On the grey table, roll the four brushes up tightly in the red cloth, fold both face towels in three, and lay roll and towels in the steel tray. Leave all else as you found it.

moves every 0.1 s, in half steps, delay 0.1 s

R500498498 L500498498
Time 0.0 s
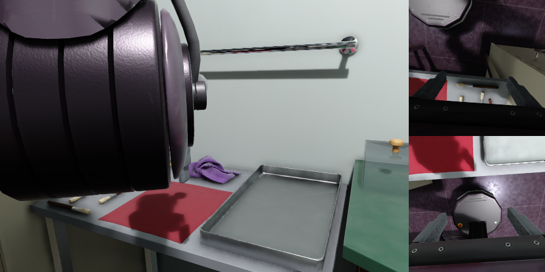C514 R478552379500600500590500455110e488507290 L395559414500600500410500544110e385505324

B503501500
B512503500
L502500500 B523506500
R503502505 B533509500
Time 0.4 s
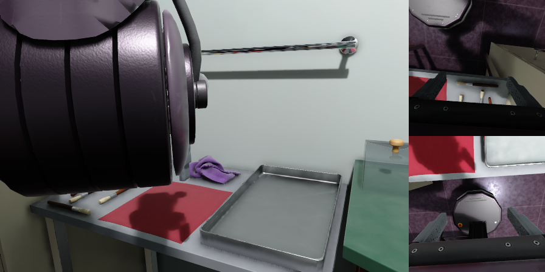C514 R478552381500600500590500455110e488507292 L396559417500600500410500544110e386505326

B541512500
B547514501
B550514501
B549513500
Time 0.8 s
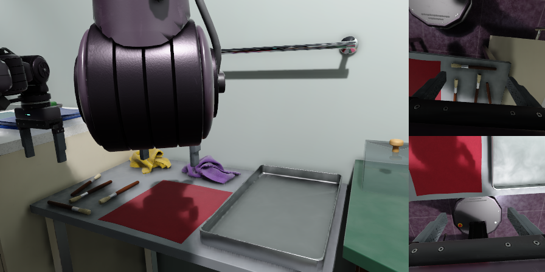C514 R481552399500600500590500456110e491507309 L399559434500600500410500544110e389505344

R499498494 B545512500
B538511500
B530509500
B520506500
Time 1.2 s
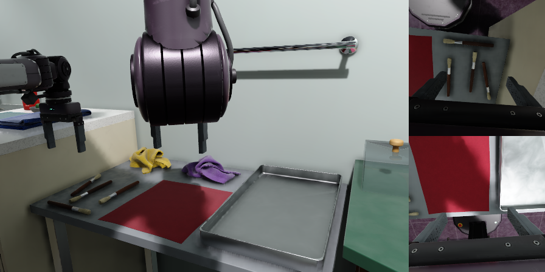C514 R485553421500600499590500456110e495507329 L403559456500600499410500544110e393505364

B509502501
hold
hold
hold
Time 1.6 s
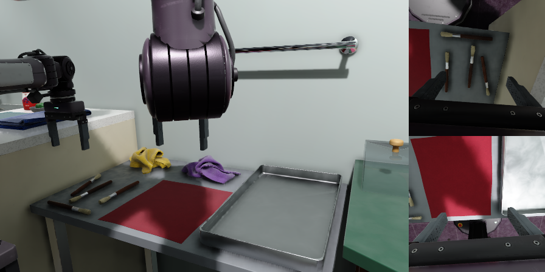C514 R486552424500600500590500456110e496507335 L403559459500600500410500544110e394505369

hold
hold
hold
hold
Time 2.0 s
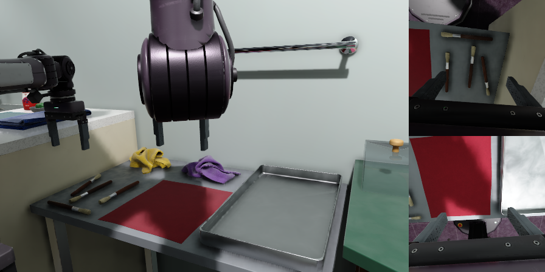C514 R486552425500600499590500456110e496507335 L404559460500600500410500544110e394505369

hold
hold
hold
R500506500e498508502 L500506500e499508504
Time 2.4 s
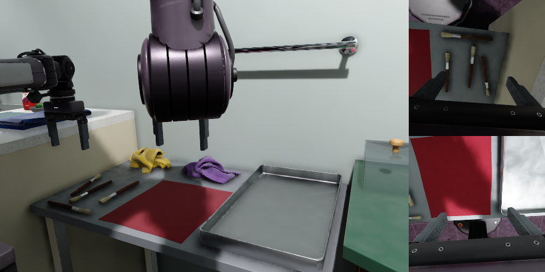C514 R486552424500600500590500456110e496507335 L404559459500600500410500544110e394505369

R500522500e498522502 L500520500e499522504
R502536498e500536502 L502536498e500536502
R502548498e500542500 L502548498e500542502
R500550498e500542500 L500550498e500542502
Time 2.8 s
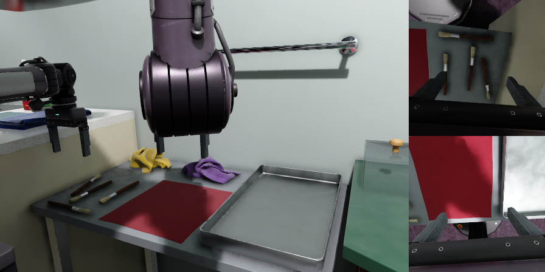C514 R486557425500600500590500456110e496511335 L404564459500600500410500544110e394509369

R499544496e498540502 L500542498e498542502
R500538498e500540502 L500538498e500542502
R502536498e498540502 L499536496e500542502
R502526498e498540502 L502526498e500542502
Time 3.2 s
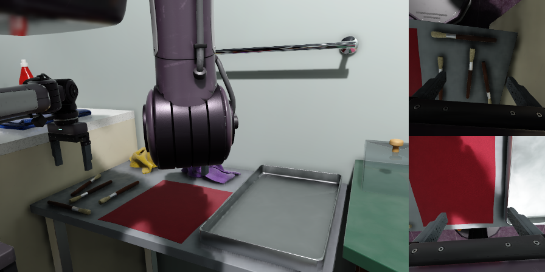C514 R486568425500600500590500456110e496520335 L404575459500600500410500544110e394518369

R500512498e498524502 L502510498e500526502
hold
R500498498
hold
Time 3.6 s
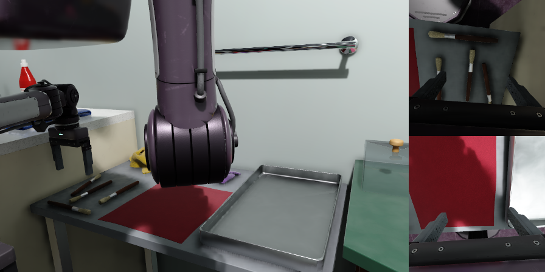C514 R486571425500600500590500456110e496526335 L404578459500600500410500544110e394524369

hold
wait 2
Re486500501
Re478500503
Re479500505
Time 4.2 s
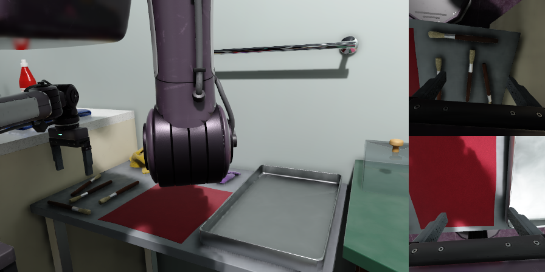C514 R486571425500600500590500456110e495525335 L404578459500600500410500544110e394524369

Re481498506
Re479498509
R502498498500498500460 L502500498500500500460
R506500490500490500460e486500501 L507504503500500500460
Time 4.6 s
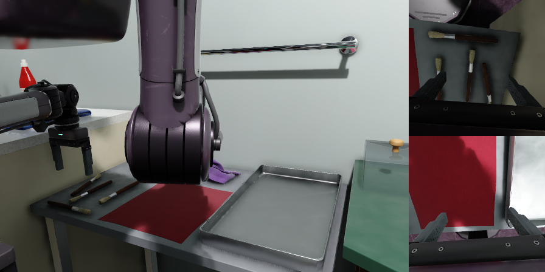C514 R486571424500600500590500456110e491525336 L404578459500600500410500544110e394524369

R511500483500478500460 L514510509500502500460
R512500479500472500500 L517514511
R512500479500470500460 L517514511
R514500479500472500461 L515512511502502500460
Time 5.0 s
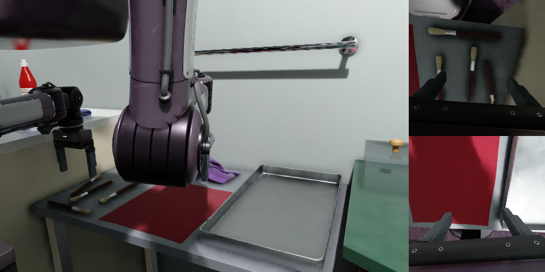C514 R488571422500600500595500469084e488525335 L406580461500600499411500545103e394524372

R513502477500472500500 L514514509502502500460
R514500479500472500500 L514516507500502500461
R512500479500472500500 L511516506
R509500486500480500500 L510516506
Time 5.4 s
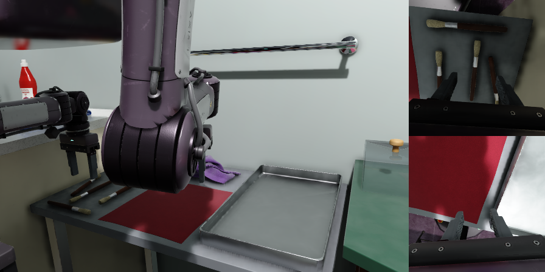C514 R491571418500600500600500490045e486525331 L409584464500600500411500546064e394525375

R505500493500490500500 L507516505502502500500
R501500496500498500500 L504510501
hold
hold
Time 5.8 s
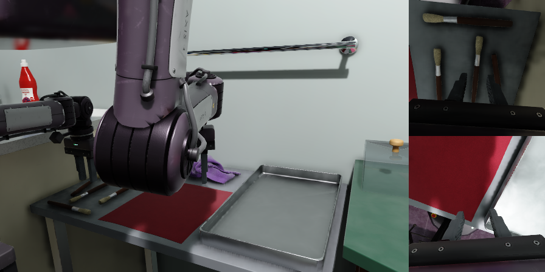C514 R492572416500600500600500500045e485525330 L411587465500600500412500547035e394525376

hold
hold
L502498498
L502496498
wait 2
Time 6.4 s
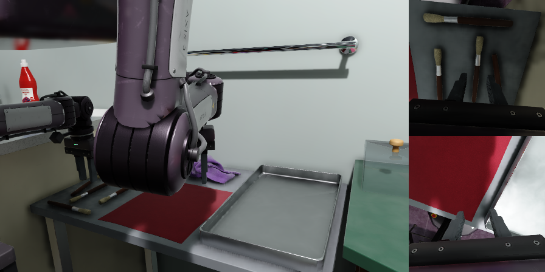C514 R492572416500600500600500500045e485525330 L411587465500600500412500547035e394525376

hold
L500502498
L500506498
L502508498
L502510500
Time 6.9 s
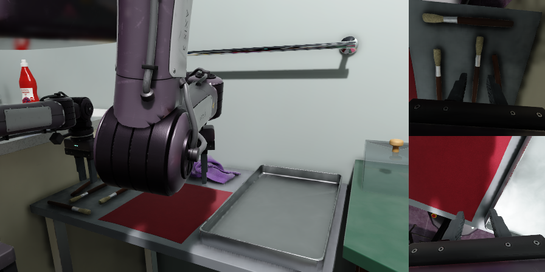C514 R492572416500600500600500500045e485525330 L411588465500600500412500547035e394525376

L502510500
L500510500
L500508500
L502508500
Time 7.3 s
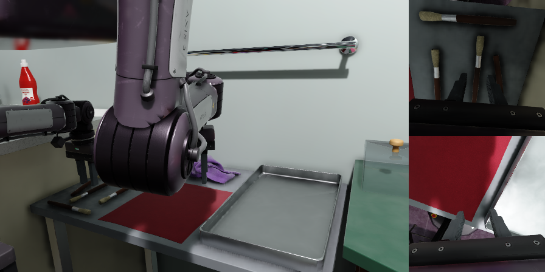C514 R492572416500600500600500500045e485525330 L411590465500600500412500547035e394525376

L502510500
L502510500
L502510500
L502510498
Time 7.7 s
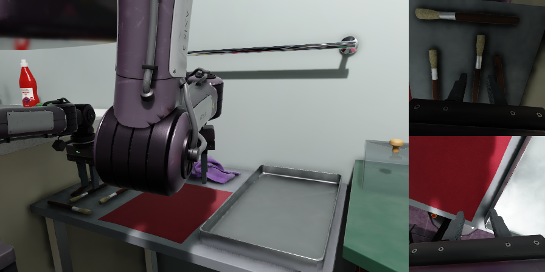C514 R492572416500600500600500500045e485525330 L411593465500600500412500547035e394525377

L500510498
L500508500
L502508500
L502510500
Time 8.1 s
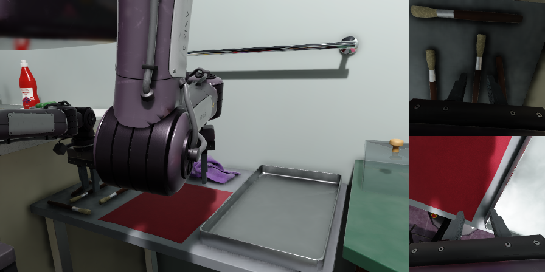C514 R492572416500600500600500500045e485525330 L412595466500600500412500547035e394525378

L502510500
L502510500
L502510498
L500510498
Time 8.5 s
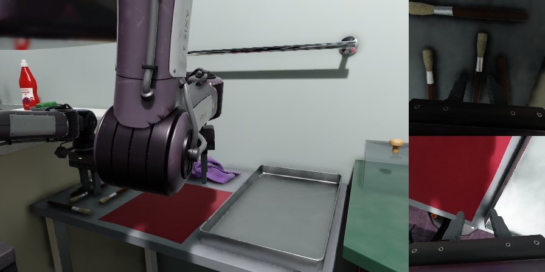C514 R492572416500600500600500500045e485525330 L412598466500600500412500547035e394525378

L500498498
hold
hold
hold
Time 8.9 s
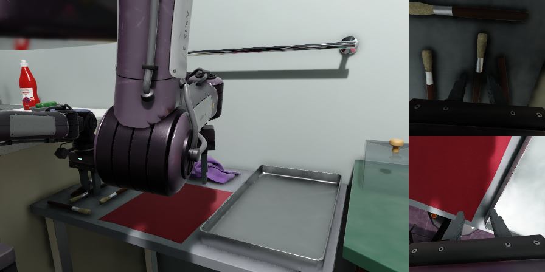C514 R492572416500600500600500500045e485525330 L412598466500600500412500547035e394525379

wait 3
R500500498
R498502498
R496506499500498502500
R494510499498496502500e510502498
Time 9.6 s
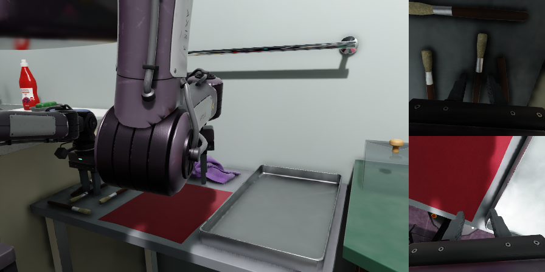C514 R491572416500600500600500500045e486525330 L412598466500600500412500547035e394525378

R492514500498496502500e517502494
R494518499498496502500e521502493
R496522499498492502500e521500493
R499524494500488500500e522500489
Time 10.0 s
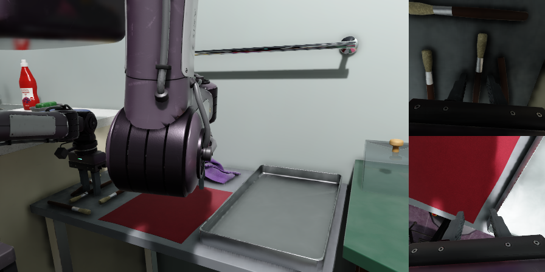C514 R490575416498600498600502502045e488525329 L412598466500600500412500547035e394525378

R506518490502480500500e521500485
R515510484500472500500e516500480
R522500479500466500500e512498479
R526494478502460500500e507496478
